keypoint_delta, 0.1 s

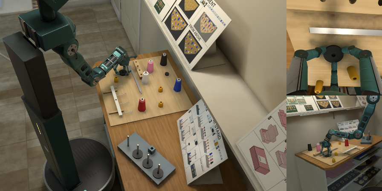R -89 1417 1515, 0 100 0, -18 0 -98, 51, tips 0 -34 152, 28 16 151, -30 17 151. Base. Camera 1440, 3 74 67, 100 -4 0

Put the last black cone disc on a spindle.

R500485500497500483503500513t500508498i492495498m511494497 B500500500
